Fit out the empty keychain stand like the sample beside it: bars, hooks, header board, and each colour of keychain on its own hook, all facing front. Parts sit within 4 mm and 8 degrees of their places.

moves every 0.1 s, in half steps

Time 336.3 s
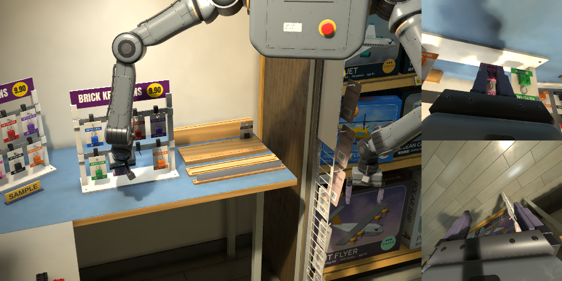C526 R632744623500600500401500516094e659626564 L412733665481579558405501468023e436605636

hold
L500500500
hold
L499500498500500500517
hold
L500500500
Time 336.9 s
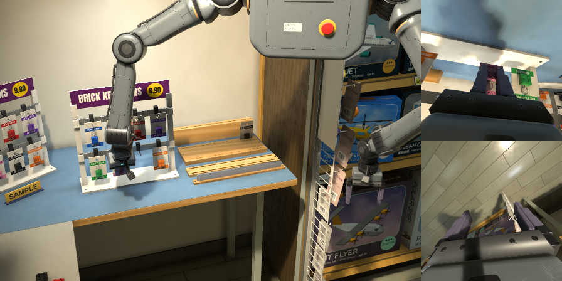C526 R632744623500600500401500516094e659626564 L412734666481579558405501468023e436605636

hold
hold
hold
hold
hold
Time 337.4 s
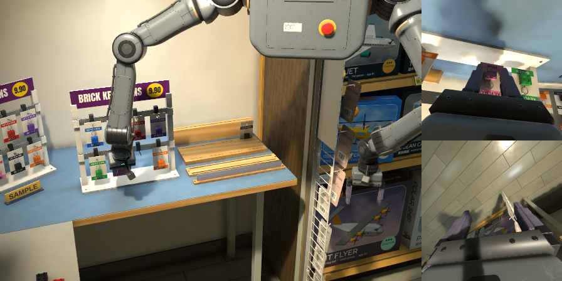C526 R632744623500600500401500516094e659626564 L412733666481579558405501468040e436605636

L509494479
L523490456
L552494453
L581498466
